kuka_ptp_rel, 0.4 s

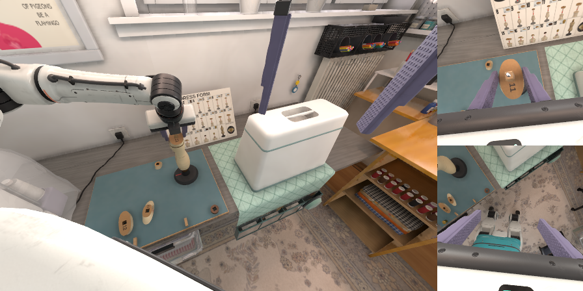R joints 140 15 -101 85 -42 98 -112, 370 -35 516, 0 0 -100, 0 -100 0, 128. L joints 107 56 -109 119 67 -90 104, 485 332 269, 36 36 -86, 66 -75 -4, 54. Torso joints 391. Base. Camera 147 29 633, 67 25 -70, 35 -94 0

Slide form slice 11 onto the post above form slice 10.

L: PTP_REL {A1 0.56, A2 -0.41, A3 -1.75, A4 -0.16, A5 -0.26, A6 1.03, A7 0.66}
L: GRIP(70.7)
